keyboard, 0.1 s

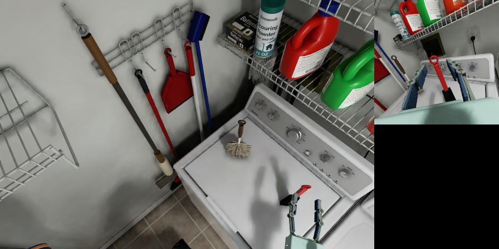R 298 885 167, 30 6 95, 95 9 -30, 62. Camera 1177, -11 86 49, 99 13 0

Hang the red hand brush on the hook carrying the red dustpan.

> a2 f12 s6 i2 q1 l2
